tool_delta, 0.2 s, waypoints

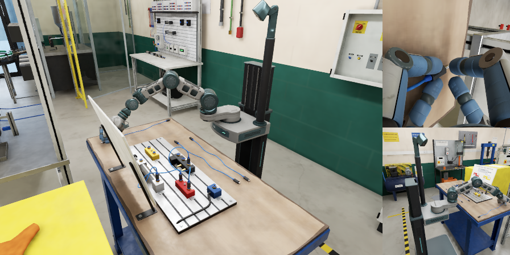R -515 682 1266, -58 64 -51, -80 -55 23, 19, tips 0 -20 155, 19 0 154, 0 18 154, -20 0 155. Base. Camera 706, 0 43 90, 100 1 0

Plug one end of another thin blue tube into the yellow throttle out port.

R495497502500499500481t500505499i492500497m500491496r511500496 B500500500
